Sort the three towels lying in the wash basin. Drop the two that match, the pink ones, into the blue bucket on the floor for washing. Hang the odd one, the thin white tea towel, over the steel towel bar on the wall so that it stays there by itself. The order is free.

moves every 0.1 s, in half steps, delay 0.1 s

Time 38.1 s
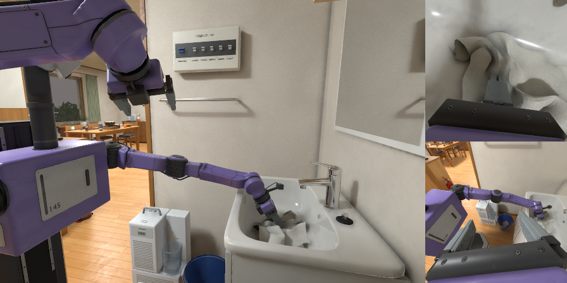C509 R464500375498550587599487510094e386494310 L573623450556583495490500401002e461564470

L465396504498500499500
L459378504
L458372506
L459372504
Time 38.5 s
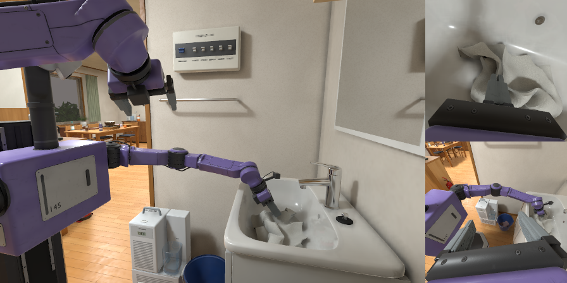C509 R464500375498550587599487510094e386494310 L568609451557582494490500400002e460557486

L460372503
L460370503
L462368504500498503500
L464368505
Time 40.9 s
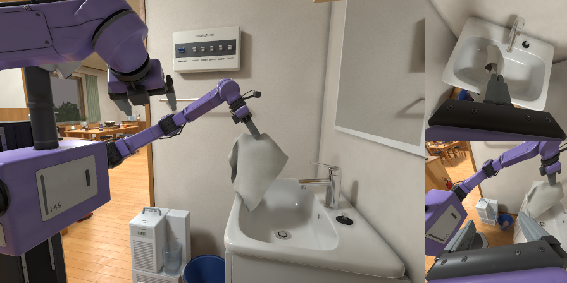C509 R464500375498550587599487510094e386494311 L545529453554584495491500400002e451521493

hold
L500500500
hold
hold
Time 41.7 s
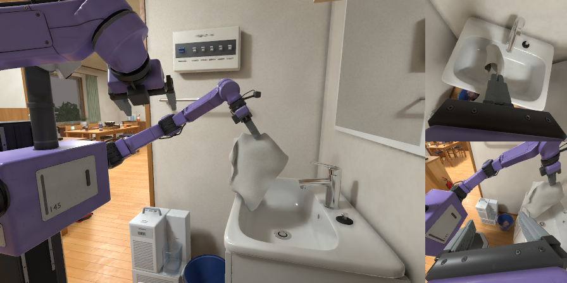C509 R464500375498550587599487510094e386494311 L545529453554584495491500400002e451521493

hold
hold
hold
hold
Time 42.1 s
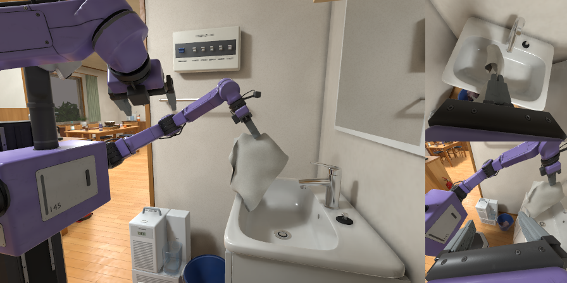C509 R464500375498550587599487510094e386494311 L545529453554584495491500400002e451521493

hold
hold
hold
hold
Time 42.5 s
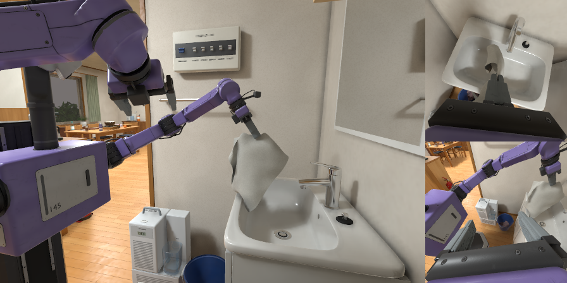C509 R464500375498550587599487510094e386494311 L545529453554584495491500400002e451521493

hold
hold
hold
hold
hold
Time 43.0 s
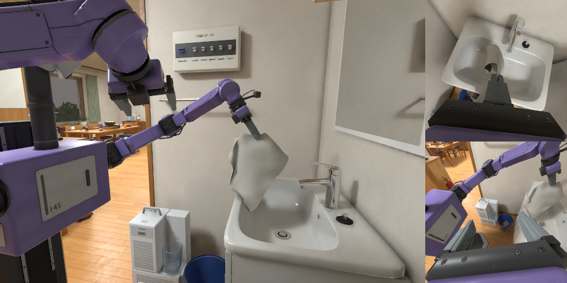C509 R464500375498550587599487510094e386494311 L545529453554584495491500400002e451521493

hold
hold
hold
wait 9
E500495
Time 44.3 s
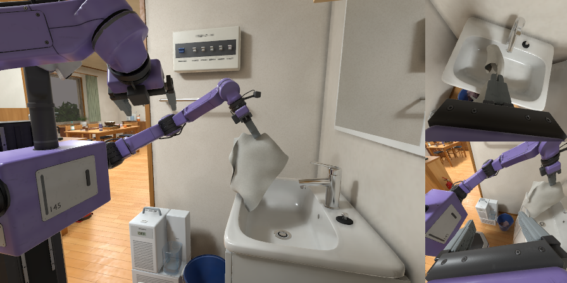C509 R464500375498550587599487510094e386494311 L545529453554584495491500400002e451521493

E500474
E499441
E499407
E498383
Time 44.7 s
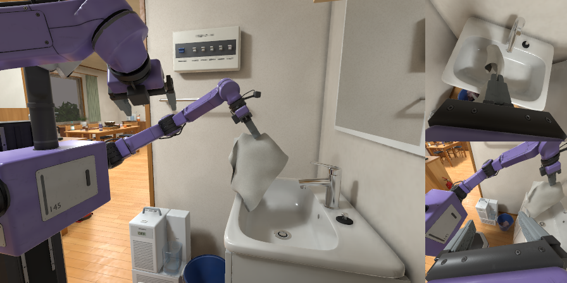C509 R464500375498550587599487510094e386494311 L545529453554584495491500400002e451521493

E498379
E498395
E499428
hold
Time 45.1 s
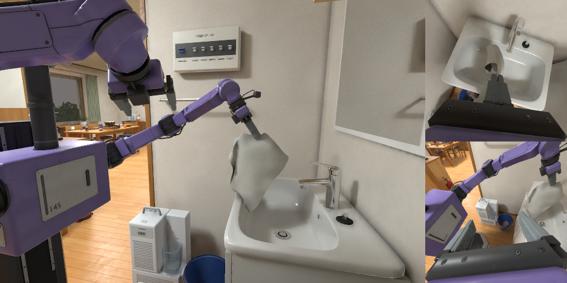C509 R464500375498550587599487510094e386494311 L545529453554584495491500400002e451521493

hold
hold
hold
hold
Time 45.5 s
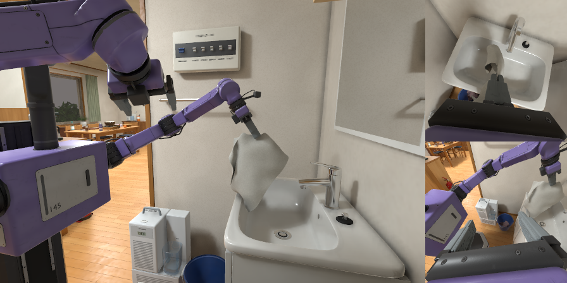C509 R464500375498550587599487510094e386494311 L545529453554584495491500400002e451521493

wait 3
L490482512503496497500
L478462526505492494500
L460434544506488490500
L447414560509484487500
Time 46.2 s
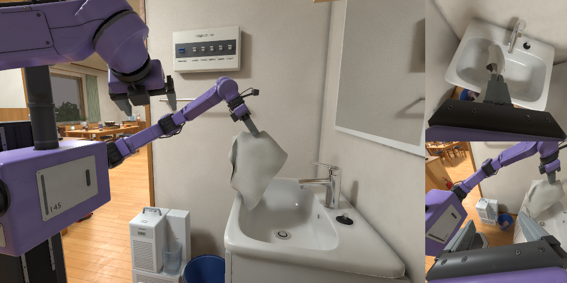C509 R464500375498550587599487510094e386494311 L544526455556583497493502400002e450520494

L439400566510482482500
L436394572511480483500
L436394572513480482500
L435392573511480483500
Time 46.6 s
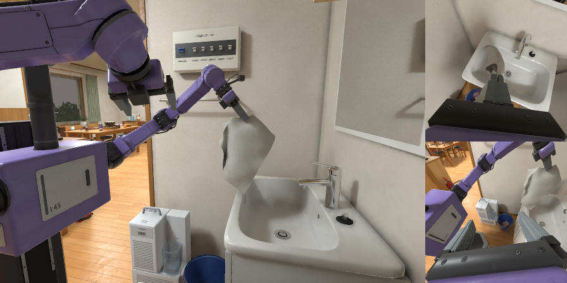C509 R464500375498550587599487510094e386494311 L534510466564577507503507400002e443514501

L433392572513480482500
L433392572513480482500
L432394573513478482500
L434394575511478481500
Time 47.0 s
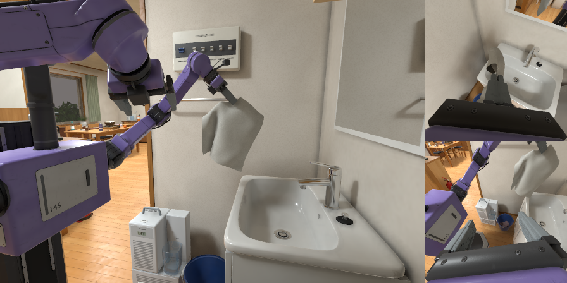C509 R464500375498550587599487510094e386494311 L523492478570569519515513402002e434508506

L431396578511478481500
L428400581511480481500e454476516
L424406583513480482500
L422410586513478482500
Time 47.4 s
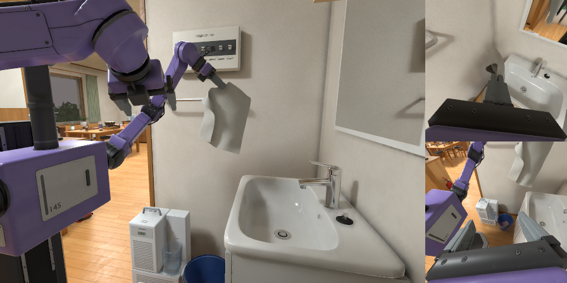C509 R464500375498550587599487510094e386494311 L512476490574560532528516405002e426503509

L419416589517476486500e459488517
L417420595520474488500e464492517
L414428598523472491500e470496517
L411432601525472492500e472500518
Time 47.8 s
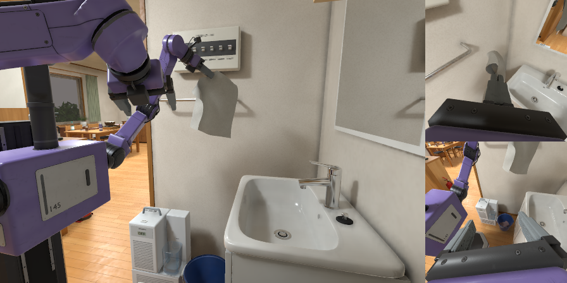C509 R464500375498550587599487510094e386494310 L499462505574550546541522411002e419501512

L409438601525472492500e475508520
L407442602525472492500e479514524
L406446604525472492500e479516527
L405448605525472492500e482520527
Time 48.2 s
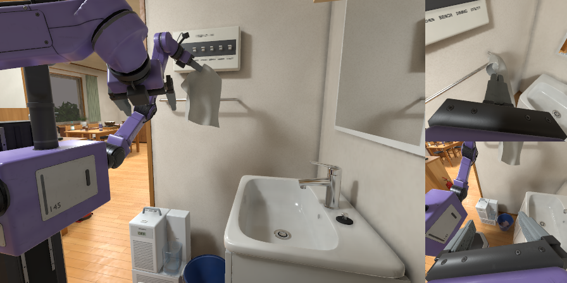C509 R464500375498550587599487510094e386494310 L484452522568539563555531422002e415502515

L405450605525472492500e488522526
L403450604525472492500e492524525
L405450603525470492500e495522522
L406450601525472492500e497522519
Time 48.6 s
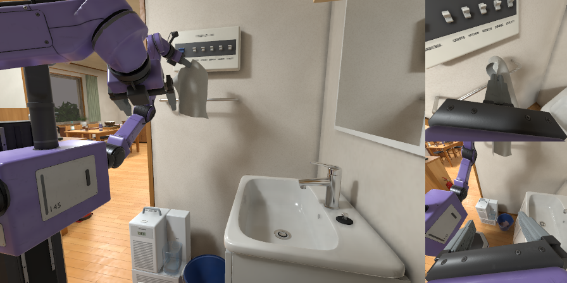C509 R464500375498550587599487510094e386494310 L469444539559526576567538436002e412505520

L420458587521476494500e503520515
L436466569517480496500e507516511
L461480543511486496500e508510506
hold
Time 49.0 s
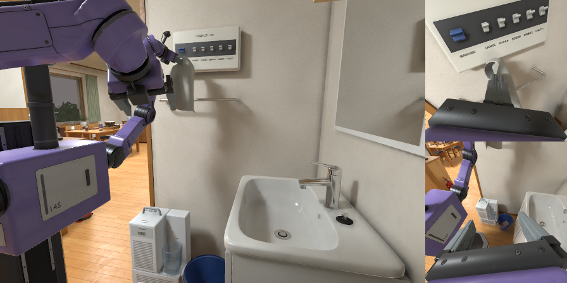C509 R464500375498550587599487510094e386494310 L456437553549516586576541449002e412509522

hold
hold
hold
hold
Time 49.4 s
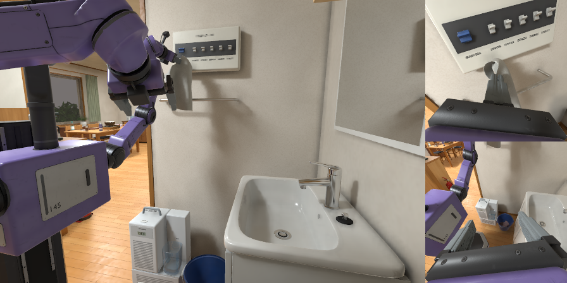C509 R464500375498550587599487510094e386494310 L454436554547514587577542452002e413509523

hold
hold
hold
hold
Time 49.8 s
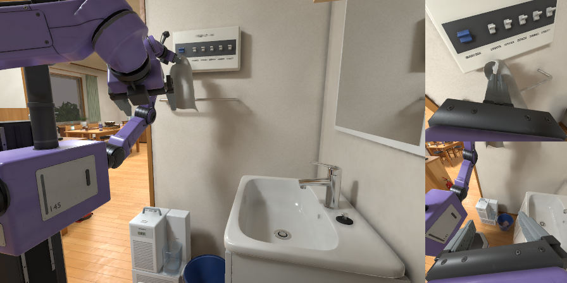C509 R464500375498550587599487510094e386494310 L454436554547514587577542452002e413509523

hold
hold
hold
hold
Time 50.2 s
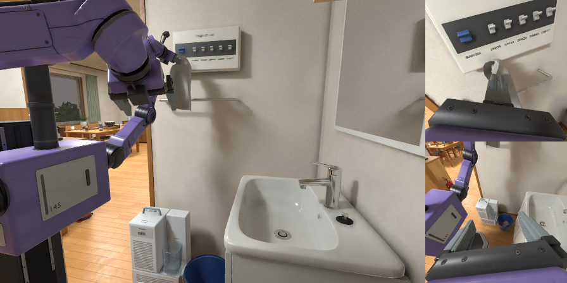C509 R464500375498550587599487510094e386494310 L454436554547514587577542452002e413509523

hold
hold
hold
hold
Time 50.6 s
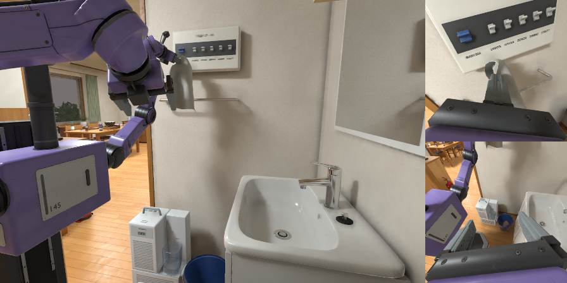C509 R464500375498550587599487510094e386494310 L454436554547514587577542452002e413509523

hold
hold
hold
hold
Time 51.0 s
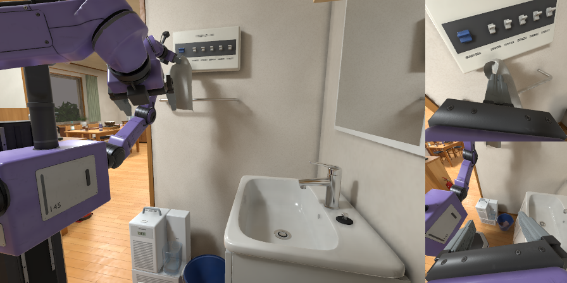C509 R464500375498550587599487510094e386494310 L454436554547514587577542452002e413509523

hold
hold
hold
hold
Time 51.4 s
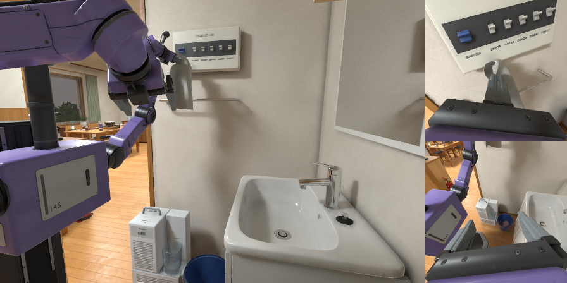C509 R464500375498550587599487510094e386494310 L454436554547514587577542452002e413509523

hold
hold
hold
hold
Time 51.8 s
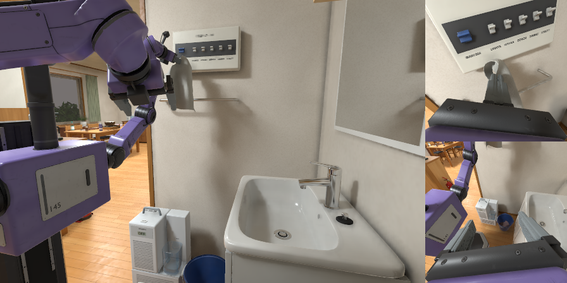C509 R464500375498550587599487510094e386494310 L454436554547514587577542452002e413509523

hold
hold
hold
hold
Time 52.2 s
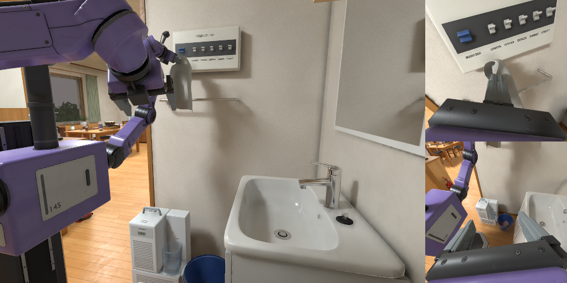C509 R464500375498550587599487510094e386494310 L454436554547514587577542452002e413509523

hold
hold
hold
hold
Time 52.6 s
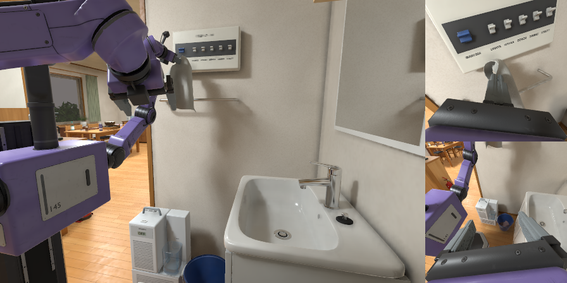C509 R464500375498550587599487510094e386494310 L454436554547514587577542452002e413509523

hold
hold
hold
hold
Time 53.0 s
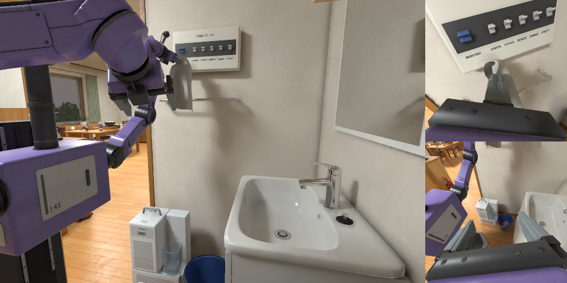C509 R464500375498550587599487510094e386494310 L454436554547514587577542452002e413509523

hold
hold
hold
hold
